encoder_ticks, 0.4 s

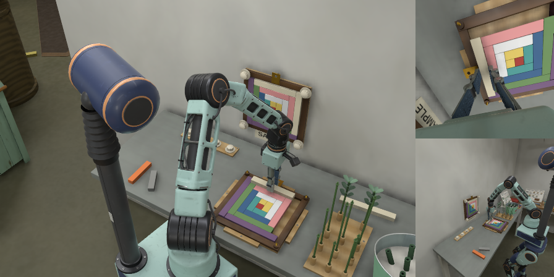R joints -36 40 -36 107 33 44 62, 503 70 53, 0 1 -100, -98 -18 0, 22. Torso joints 379. Base. Camera -426 -528 1205, 54 53 -65, 68 -73 -3
1639,2498,1641,3263,2420,2551,2753,22,379,0,0,2048

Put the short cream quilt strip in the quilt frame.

1642,2503,1646,3266,2425,2540,2749,14,379,0,0,2048
